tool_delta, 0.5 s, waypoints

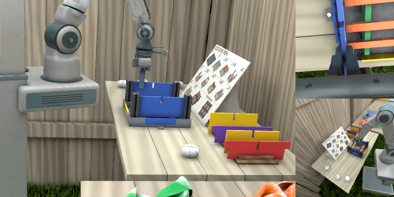R 9 436 1709, -1 100 0, 16 0 -99, 5. Base. Camera 544, 2 28 96, 100 -8 0

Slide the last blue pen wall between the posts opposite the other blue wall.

R500500506500501500495 B500500500
